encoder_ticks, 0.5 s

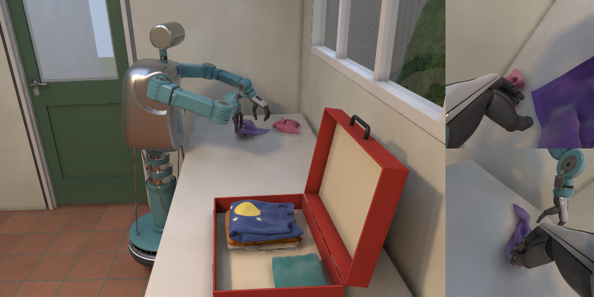R joints 80 21 -88 104 56 -55 24, 453 47 69, 0 0 -100, 46 89 0, 0, tips 15 38 126, 23 49 125, 5 51 126. L joints 87 46 -93 89 66 -43 24, 604 206 68, 0 0 -100, -89 46 0, 41, tips 15 -19 125, 21 -75 125, 4 -75 126. Torso joints 259. Base. Camera 309 -1892 749, 3 92 -38, 100 -5 -5
2955,2292,1044,3230,2687,1426,2325,0,15,38,126,23,49,125,5,51,126,3037,2569,994,3062,2802,1554,2326,41,15,-19,125,21,-75,125,4,-75,126,259,0,0,2048

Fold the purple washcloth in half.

2955,2292,1044,3230,2687,1426,2325,0,18,67,114,19,33,118,5,43,121,3011,2490,996,3012,2752,1555,2376,41,15,-19,125,21,-75,125,4,-75,125,259,0,0,2048
